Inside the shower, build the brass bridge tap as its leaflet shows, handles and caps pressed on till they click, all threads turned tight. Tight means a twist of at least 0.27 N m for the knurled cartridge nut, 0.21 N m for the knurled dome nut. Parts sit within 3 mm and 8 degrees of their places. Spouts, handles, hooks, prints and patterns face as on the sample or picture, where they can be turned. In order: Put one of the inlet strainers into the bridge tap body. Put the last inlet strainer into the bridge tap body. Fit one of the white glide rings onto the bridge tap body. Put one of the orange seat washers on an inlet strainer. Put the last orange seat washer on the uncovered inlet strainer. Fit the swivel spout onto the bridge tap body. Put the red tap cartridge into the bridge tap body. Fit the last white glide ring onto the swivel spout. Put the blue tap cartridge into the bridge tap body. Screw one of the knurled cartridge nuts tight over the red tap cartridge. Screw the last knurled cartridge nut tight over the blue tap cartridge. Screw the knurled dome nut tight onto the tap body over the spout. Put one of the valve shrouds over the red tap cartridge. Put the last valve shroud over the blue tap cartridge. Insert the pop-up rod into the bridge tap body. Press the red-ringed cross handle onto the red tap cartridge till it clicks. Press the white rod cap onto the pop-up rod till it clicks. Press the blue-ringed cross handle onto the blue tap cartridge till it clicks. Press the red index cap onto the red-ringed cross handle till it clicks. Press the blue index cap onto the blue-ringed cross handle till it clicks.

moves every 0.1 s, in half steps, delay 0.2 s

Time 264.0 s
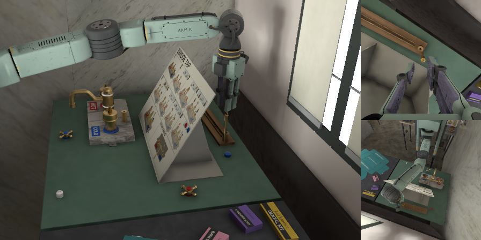C527 R538634546500600500570500428027e448586544

hold
R506510500
R510520500
R510536500
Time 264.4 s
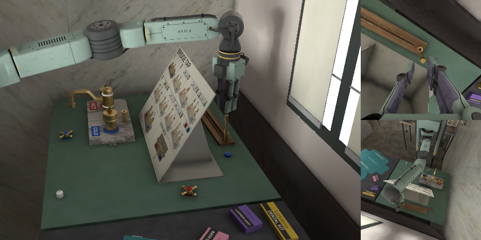C527 R538635546500600500570500428027e448586545

R504544500e502512504
R500542500e499512512
R500532502500498500500
R500516500
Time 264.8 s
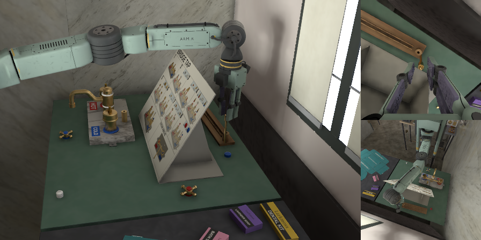C527 R539643546500600500570500428027e449589543

hold
hold
R500500500500500500479
hold
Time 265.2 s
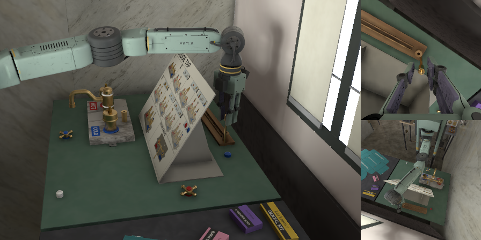C527 R539646546500600500570500429027e449591545

hold
hold
hold
hold
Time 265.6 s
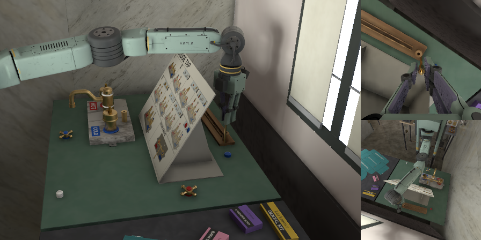C527 R539646546500600500570500429011e449591545

hold
hold
hold
hold
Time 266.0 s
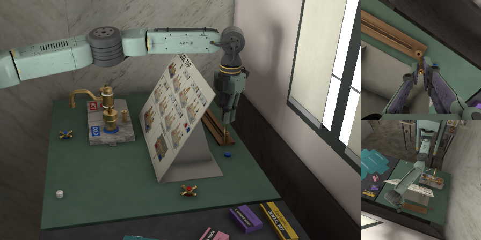C527 R539646546500600500570500429010e449591545

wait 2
R500486500
R500472500
R500456500
R500452500
R498460508
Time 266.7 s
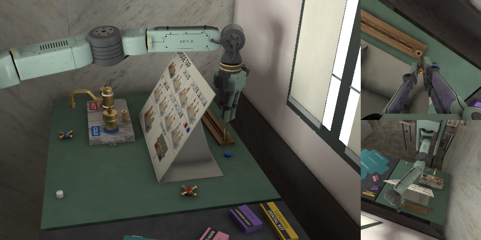C527 R539643546500600500570500429009e449590544

R493470516
R484474537
R475470561
R466466583
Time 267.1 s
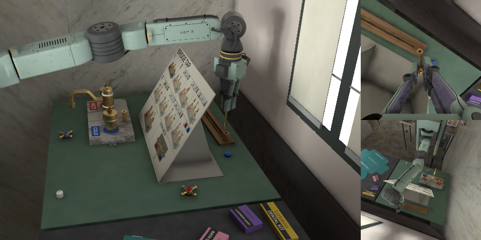C527 R539635547500600500570500429009e449586542

R460466594e465476559
R458470598500498500500e466478555
R456474600e466484551
R454476600e468490545
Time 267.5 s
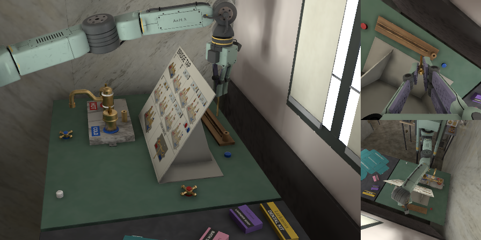C527 R532628563500600500570500429009e444583552

R454478600e472490537
R454480600500498502500e475492531
R452484600e477494529
R448488598e475496531
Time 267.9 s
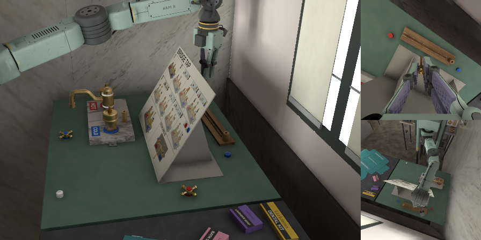C527 R523623584500600500571500429009e437580562

R444494596502498500500e466498537
R438502591
R428512585
R421520557
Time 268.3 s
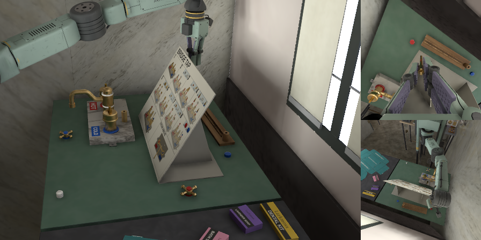C527 R512620605500600500572500430009e431579569

R415526526e386496585
R408522492500498500500e373488577
R406512462e373482559
R407502438e380478543
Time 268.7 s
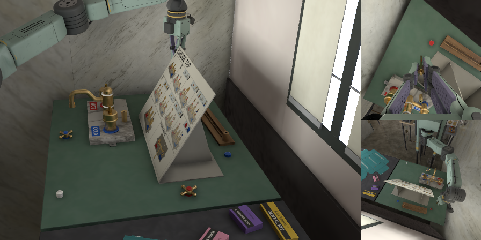C527 R496624617500600501572501431009e413579585

R409494424496498502500e393478527
R421488418e413478514
R426488413e424478507
R434490407e434478501
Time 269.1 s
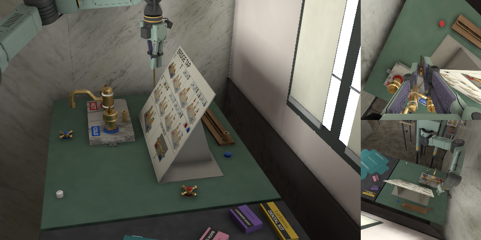C527 R477625607501600501573500431009e387575595

R440494401e446478498
R450502404498498502500e462498502
R460510408e479524511
R475518429
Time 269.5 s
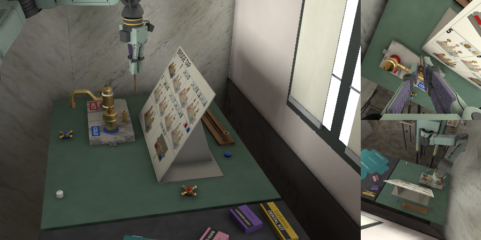C527 R462624588501600501573500432009e372570595

R486524449
R495526474
R498524490
R500516500
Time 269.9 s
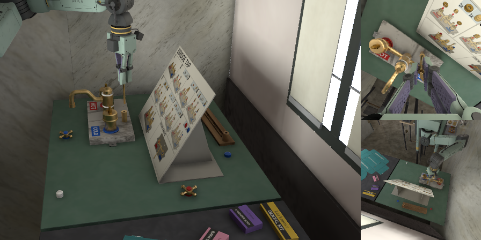C527 R456627573500600501574501432009e369573597

hold
hold
hold
R502504500
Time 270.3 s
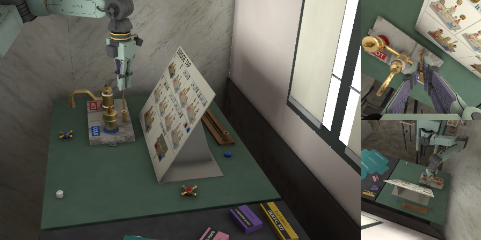C527 R455631572500600500574500432009e369575598

R502508500
R500514498
R500516498
R500516500
R500516502
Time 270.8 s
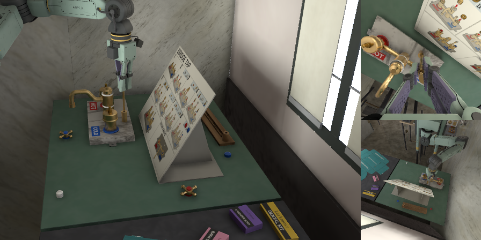C527 R456632572500600500574500432009e369576598

R500518502
hold
hold
R500510500
R500502500e498494498
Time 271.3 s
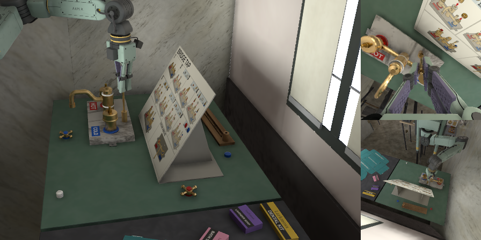C527 R456633572500600500574500432009e369577598

R500496500e498490496
R500488502
hold
R500494500
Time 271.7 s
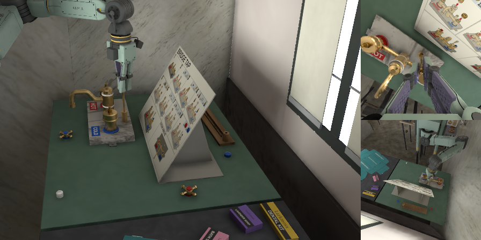C527 R456632572500600500574500432009e369576598

hold
hold
R500506500
R500514500
R500520500
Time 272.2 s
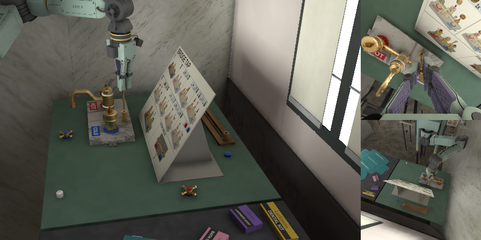C527 R456631572500600500574500432009e369575598

R498518500
R498512500
hold
hold
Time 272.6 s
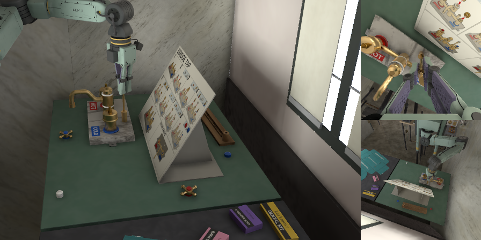C527 R455635572500600501574501432009e369577598

R500508500
R500516498
R500526498e500506502
R500530500
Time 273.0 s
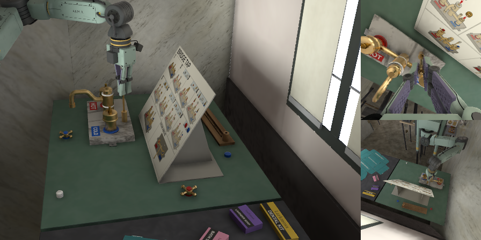C527 R455636572500600501574500432009e369578598

R500528500
R500522500
hold
R500504500
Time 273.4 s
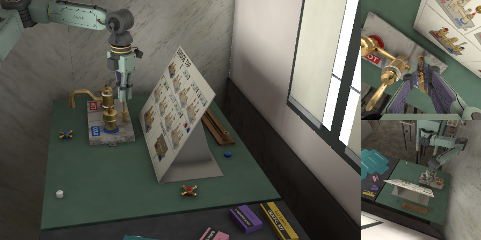C527 R455642572500600501574500432009e369580599

hold
hold
R500502500
R500500500500500500512
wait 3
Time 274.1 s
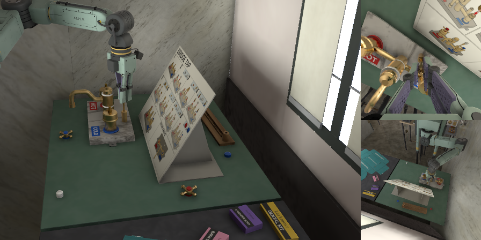C527 R455642572500600501574500432010e369581599

hold
hold
hold
R500488500
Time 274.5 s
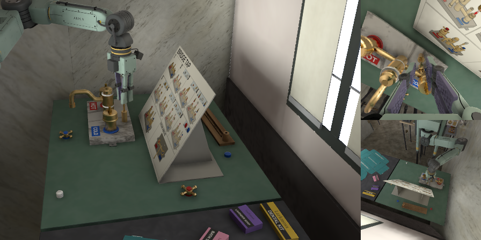C527 R455642572500600501574500432022e369581599

R500474498
R500462500
R500456498500500500527e498476494
R502460490500502500500e506474492
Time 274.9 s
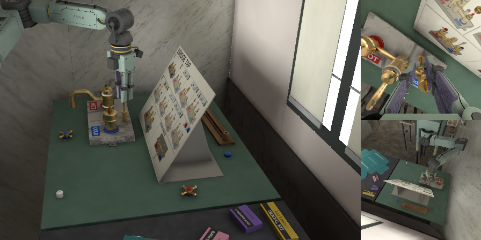C527 R456640572500600501574500432021e369580599

R507466478500506500500e514480493
R516474453500512500500e530486493
R525478427500516500500e548484490
R532482407500518500500e565482487
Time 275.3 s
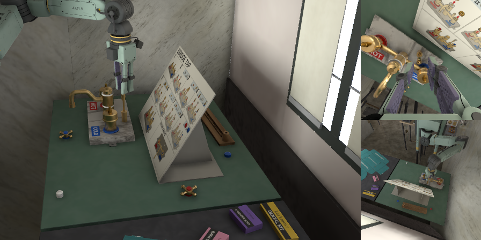C527 R456632570500600501572500431033e370575598

R535488397500522500500e575484483
R535496395498522500500e579488479
R535504395498522500500e583496476
R539510398500522500500e587498470
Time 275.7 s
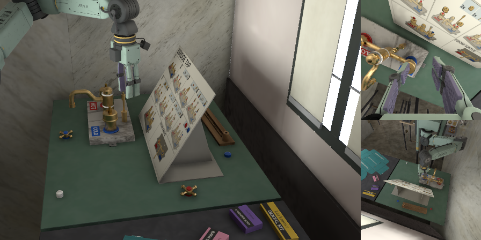C527 R462628552500600501563501422049e383572595

R543516398500522500500e592500464
R544520400498522500500e592504458
R546522400498522500500e590508454
R548522404500522500500e588510448
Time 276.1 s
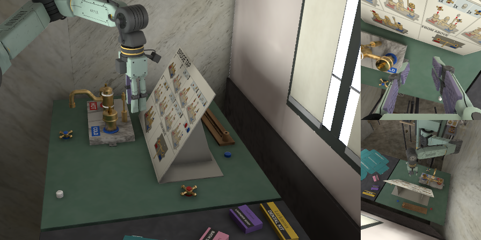C527 R470629531500600501549501413049e401571588

R550522400500522498500e589514442
R550524402498522498500e583516438
R552524404498522498500e577518433
R554524406498522500500e575520427
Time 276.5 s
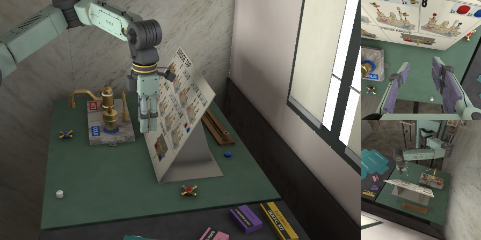C527 R480634510499600501535501406049e420573577

R556526406500522500500e572522421
R558528408500522498500e566524419
R560530415500522498500e558528418
R563536431498520498500e549532426
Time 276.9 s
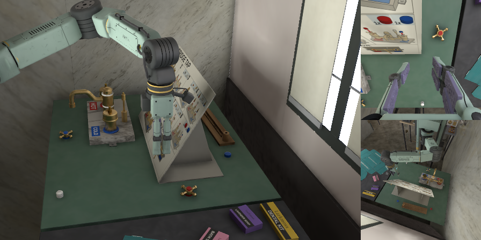C527 R489638492499600500521501402048e437577561

R562542453498518498500e539534438
R554544490498516498500
R543544522500514498500
R528542537500512498500
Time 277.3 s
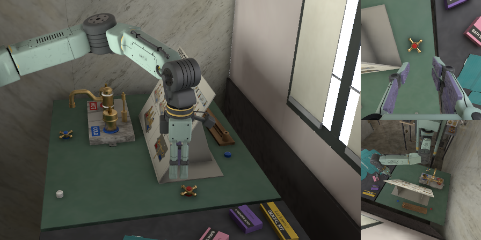C527 R503647475499600500505501400049e447583545

R515538531500510498500
R505530518
R502524506
R500514502
